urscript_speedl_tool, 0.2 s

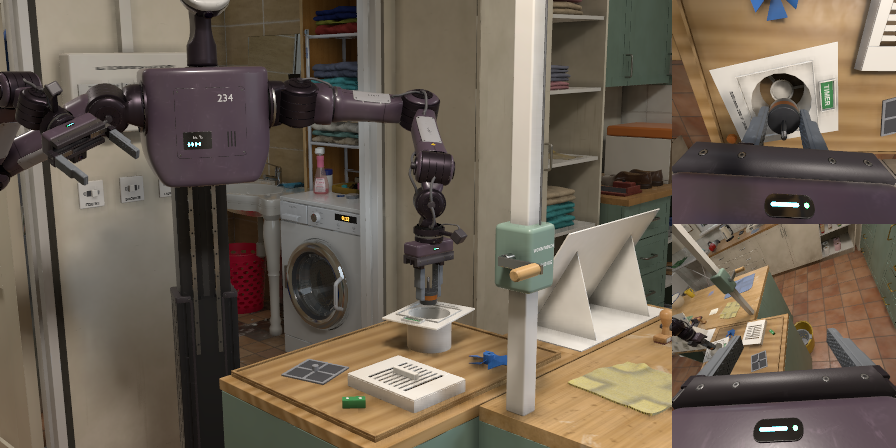R -424 176 1485, 76 48 -44, -61 30 -73, 110. L 198 513 1754, -1 100 0, -80 0 -60, 39. Base. Camera 648, 0 20 98, 100 2 0

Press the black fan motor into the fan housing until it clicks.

speedl(in_tool([0.000, 0.000, 0.000, 0.00, 0.00, 0.00]), a=5) # right
rq_move(0) # right
speedl(in_tool([-0.005, -0.022, 0.001, -0.01, 0.02, -0.03]), a=5) # left
rq_move(254) # left
set_base([0.000, 0.000, 0.00])
